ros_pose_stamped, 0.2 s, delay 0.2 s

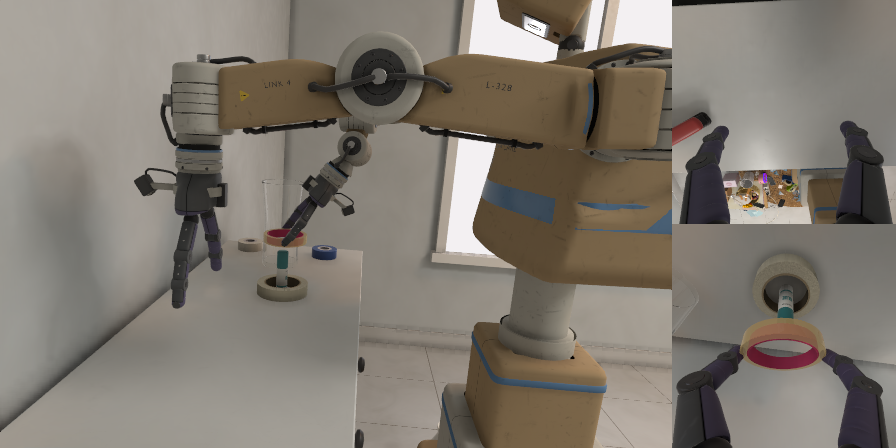R 490 -191 136, 57 11 -81, -19 98 0, 88, tips 0 -54 146, 0 51 147. L 547 195 160, 0 0 -100, 0 -100 0, 126, tips 0 75 146, 0 -74 147. Camera 332 808 384, 5 -98 -21, -100 -7 6
right_pose: {position: {x: 0.4896, y: -0.1909, z: 0.1358}, orientation: {x: -0.091, y: 0.947, z: 0.028, w: 0.306}}
right_gripper: {position: 0.0876}
right_thumb: {thumb_x: 0.0000, thumb_y: -0.0535, thumb_z: 0.1461}
right_index: {index_x: 0.0000, index_y: 0.0507, index_z: 0.1468}
left_pose: {position: {x: 0.5473, y: 0.1954, z: 0.1600}, orientation: {x: -1.000, y: 0.000, z: 0.002, w: 0.000}}
left_gripper: {position: 0.1261}
left_thumb: {thumb_x: 0.0000, thumb_y: 0.0746, thumb_z: 0.1460}
left_index: {index_x: 0.0000, index_y: -0.0741, index_z: 0.1465}

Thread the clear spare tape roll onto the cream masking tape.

right_pose: {position: {x: 0.4891, y: -0.1899, z: 0.1353}, orientation: {x: -0.091, y: 0.947, z: 0.028, w: 0.306}}
right_gripper: {position: 0.0731}
right_thumb: {thumb_x: 0.0000, thumb_y: -0.0264, thumb_z: 0.1441}
right_index: {index_x: 0.0000, index_y: 0.0100, index_z: 0.1391}
left_pose: {position: {x: 0.5473, y: 0.1955, z: 0.1599}, orientation: {x: -1.000, y: 0.000, z: 0.002, w: 0.000}}
